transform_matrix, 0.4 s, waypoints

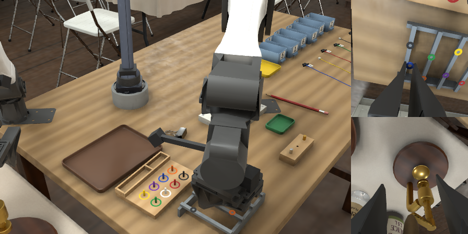R 386 -224 125, 6 -1 -100, 1 100 -1, 75. L 448 150 62, 2 2 -100, -75 66 0, 11. Camera 928 77 577, -82 4 -57, 6 100 -1
right matrix: -0.998 0.009 0.059 0.386 0.008 1.000 -0.010 -0.224 -0.059 -0.010 -0.998 0.125; gripper: 0.075
left matrix: -0.663 -0.748 0.016 0.448 -0.748 0.663 0.018 0.150 -0.024 0.000 -1.000 0.062; gripper: 0.011

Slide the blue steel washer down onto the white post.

left matrix: -0.663 -0.749 0.003 0.397 -0.748 0.662 0.035 0.102 -0.028 0.021 -0.999 0.063; gripper: 0.008
